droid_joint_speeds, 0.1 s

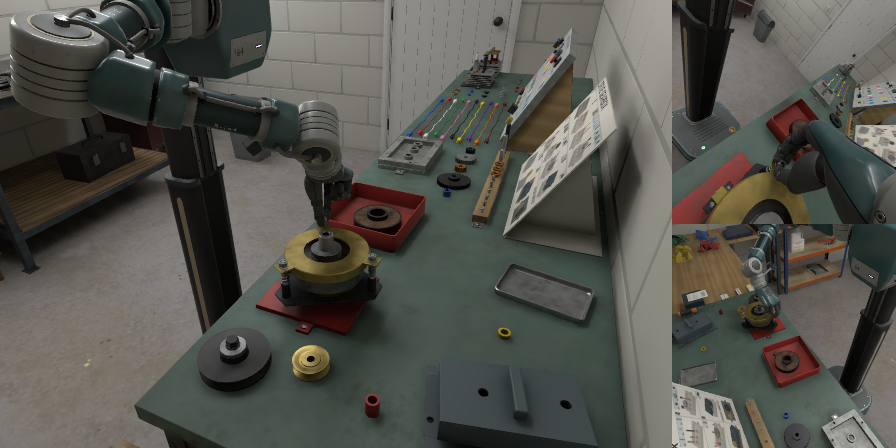R joints 79 70 -103 110 116 -59 -81, 378 -202 123, -1 -1 -100, -28 96 -1, 5, tips 15 37 124, 24 54 125, 7 59 125, -10 42 56, -22 41 51. Torso joints 826. Base. Camera 713 -848 534, -37 78 -51, 91 42 -2

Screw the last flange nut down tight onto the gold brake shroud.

[-0.07, 0.40, -0.09, 0.49, -0.95, 0.97, 1.93, 1.00, 0.000, 0.000, 0.000, 0.000, 0.000, 0.000, 0.000, 0.000, 0.000, 0.000, 0.000, 0.000, 0.000, 0.000, 0.000, 0.000, 0.000, 0.000, 0.00]
